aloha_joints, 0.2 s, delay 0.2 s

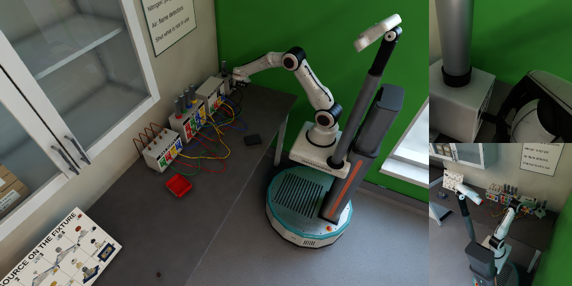R joints 10 39 88 -68 49 114, 758 -243 896, 34 -1 -94, -3 -100 0, 0, tips 22 57 155, 26 78 158, 9 64 89, -14 60 80, -31 59 72. Torso joints 507. Base. Camera -7 1182 2049, 39 -55 -73, -86 -51 -7
[0.177, 0.679, 1.534, -1.188, 0.863, 1.987, 0.00, 0.022, 0.057, 0.155, 0.026, 0.078, 0.158, 0.009, 0.064, 0.089, -0.014, 0.060, 0.080, -0.031, 0.059, 0.072, 0.507, 0.000, 0.000, 0.000]

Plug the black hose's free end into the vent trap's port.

[0.182, 0.663, 1.565, -1.207, 0.826, 2.013, 0.00, 0.024, 0.048, 0.155, 0.025, 0.085, 0.155, 0.009, 0.063, 0.098, -0.014, 0.058, 0.090, -0.030, 0.056, 0.081, 0.507, 0.001, 0.000, 0.001]
